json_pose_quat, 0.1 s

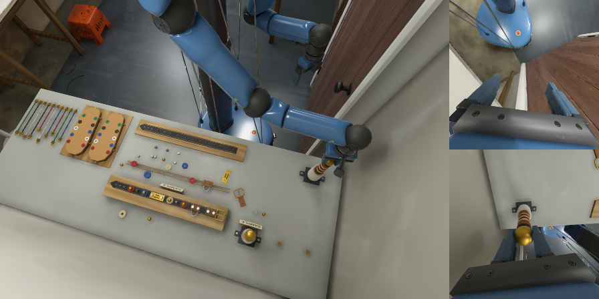R 586 41 1039, 0 0 -100, -72 -69 0, 35. L 237 238 1025, 0 0 -100, 0 100 0, 94. Base. Camera 607 -420 1953, -30 18 -94, 59 80 -4
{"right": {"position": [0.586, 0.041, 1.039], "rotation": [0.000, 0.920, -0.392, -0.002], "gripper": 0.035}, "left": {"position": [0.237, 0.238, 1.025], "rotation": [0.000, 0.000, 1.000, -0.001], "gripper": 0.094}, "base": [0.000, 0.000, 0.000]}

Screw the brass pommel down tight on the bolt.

{"right": {"rotation": [0.000, 0.887, -0.462, -0.002], "gripper": 0.024}}
